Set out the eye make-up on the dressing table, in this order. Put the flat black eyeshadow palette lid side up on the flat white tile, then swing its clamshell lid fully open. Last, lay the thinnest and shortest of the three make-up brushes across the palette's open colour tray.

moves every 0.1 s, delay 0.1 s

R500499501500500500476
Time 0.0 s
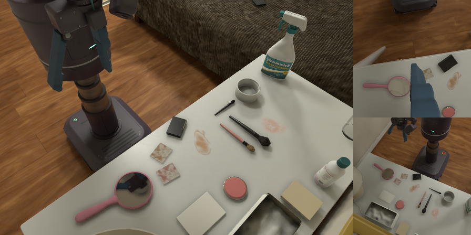C554 R456614372500600500575500566116e432491404

R504503503499499498500
R510511505497497496500
R517520509496495493500
R524528511495493489500
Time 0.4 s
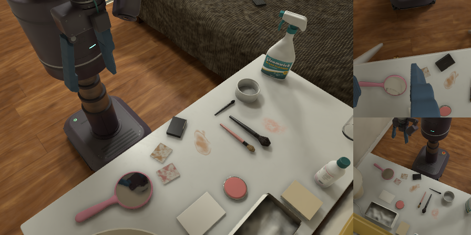C554 R459618373504600498573499568092e432492405

R529534513493491487500
R531536514492490486500
R532535514492491486500
R531536513493491486500
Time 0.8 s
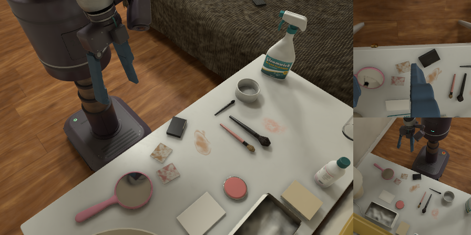C554 R472633378522597490563494578092e433502402

R531537514493490485500
R532535512493491484500
R531535513493491485500
R531535512492491485500e504560476
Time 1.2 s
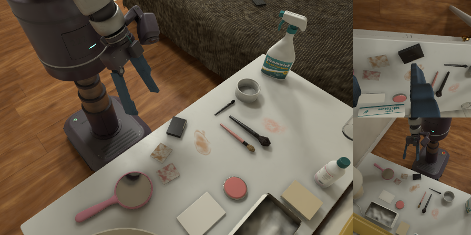C554 R486650383542589485549491587092e437520395

R530533509493491485500
R527531507494492486500
R521524505495494489500
R513516504496496492500
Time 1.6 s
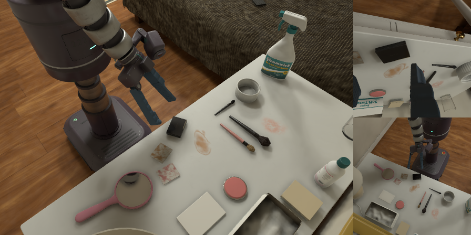C554 R499665386560578483536492593092e440545386

R507509502498497495500
hold
hold
hold
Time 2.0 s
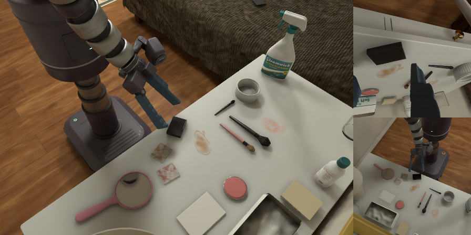C554 R502669387565574483532493594092e441554383

hold
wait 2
R499498502
hold
hold
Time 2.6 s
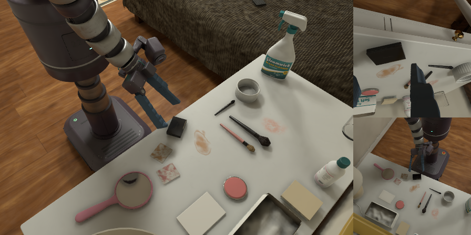C554 R502669387565574483532493594092e440555383

R500500500
R504507498499500500500
R508516495498500500500
R511521494498501501500
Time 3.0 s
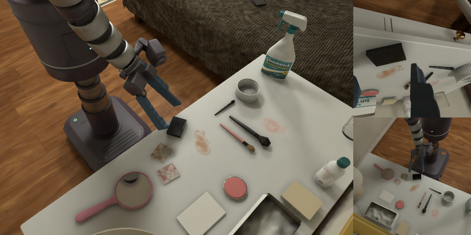C554 R503671386565574483532494594092e442556383

R513520495
R514516497
R512513497
R506506498
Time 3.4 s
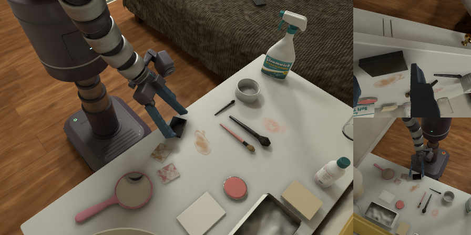C554 R509680383564574482533495594092e449564384

R501501500
hold
hold
R500499501
R501500501
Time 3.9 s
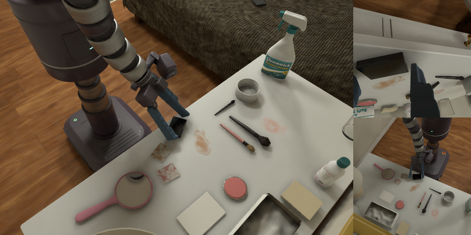C554 R510682383564574481533495594092e451566384

R502500500
R502500500
R501501500e498504497
R501501500
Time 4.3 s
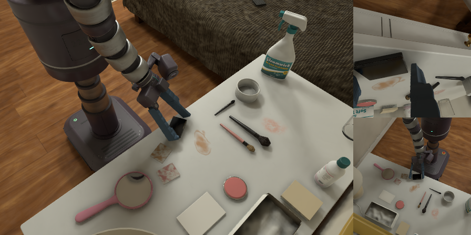C554 R511682383564574481533495594092e452567384

R501501500
R502501500
R502501499
R501501499
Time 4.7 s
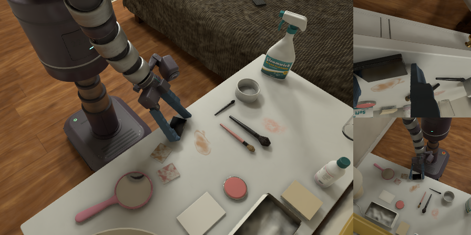C554 R512683383564574481533495594092e452568384

R499498501
R499498500
R500499500
hold
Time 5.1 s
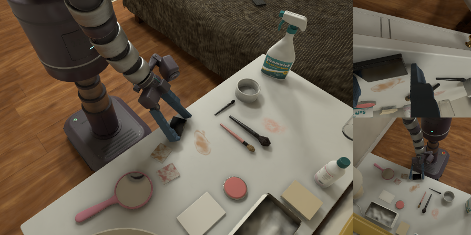C554 R512684383564574481533495594092e452568384

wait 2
R499498498500500499489
R498497496501499499500
R497497495
R498497495
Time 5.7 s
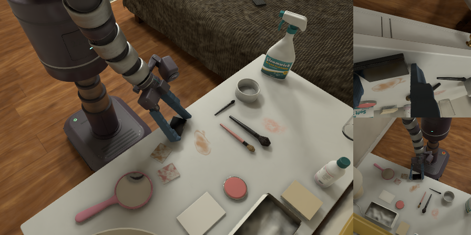C554 R512683382565574482532494594081e451568383

R499497498
hold
hold
R500499501501500500489
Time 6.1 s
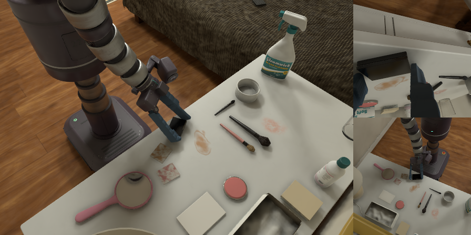C554 R511683380565574483532494594081e449568382

hold
hold
hold
hold
R499498501500500500496
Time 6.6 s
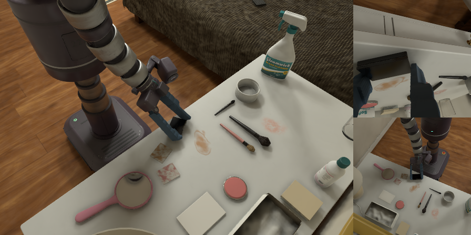C554 R511683380565574483532493594073e449568381

hold
hold
R501490493500501499500
R503481484499503499500
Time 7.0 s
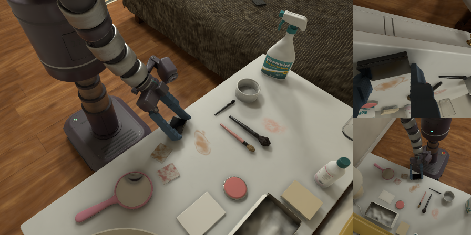C554 R511683380565574483532493594073e449568381

R504475472500505500500
R506473462500507501500
R508481453500509500500
R508491449499510500500e500497493
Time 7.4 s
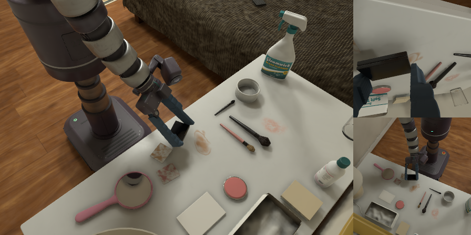C554 R513673366563574478540492591073e446559380

R508496446498511500500e505503495
R510498446499512500500
R510500447499512501500
R509498445498512500500
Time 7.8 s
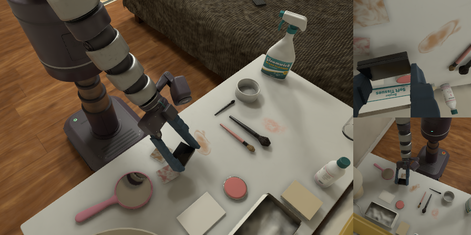C554 R516672342559574469554492584073e447559376

R508498445498512500500
R507499445498512501500
R508500446498512500500
R509501448498511500500
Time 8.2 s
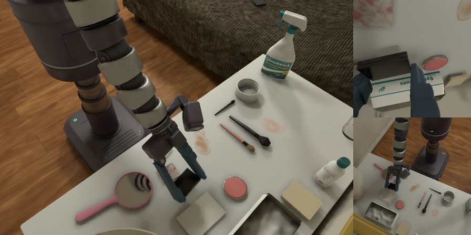C554 R519672321553575461566493575073e457561373

R507509457499509500500
R508514465499507499500
R506514475498505499500
R505511485499503499500
